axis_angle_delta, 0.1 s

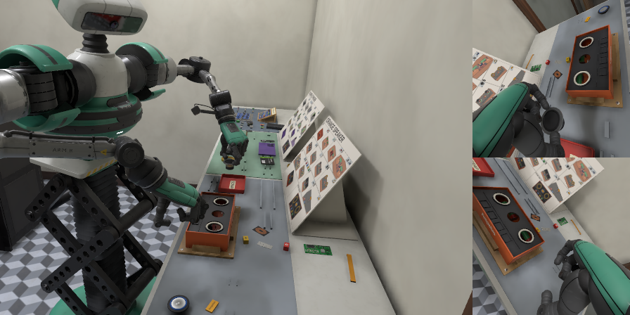R 406 -206 930, 0 0 -100, 76 65 0, 30, tips 16 16 107, 16 78 107, 6 43 74, -10 40 66, -21 39 59. L 384 178 932, 0 1 -100, -79 62 1, 25, tips 16 -19 107, 16 -74 108, 7 -44 66, -10 -42 58, -22 -41 53. Base. Camera 703 -752 1347, -28 88 -37, 94 33 5

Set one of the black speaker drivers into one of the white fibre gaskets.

right position: 0.0 0.0 0.0; gripper: 2.9; thumb: 0.0 0.0 0.0; index: 0.0 0.0 0.0; middle: 0.0 0.0 0.0; ring: 0.0 0.0 -0.1; little: 0.1 0.0 -0.1
left position: 1.0 -6.0 0.1; rotation: -0.12 -0.08 0.99 3.5; gripper: 1.0; thumb: 0.0 -0.3 -0.1; index: 0.0 0.4 -0.1; middle: 0.0 0.0 -0.1; ring: 0.0 0.0 0.0; little: 0.0 0.0 -0.1
base: 0.0 0.0 0.0
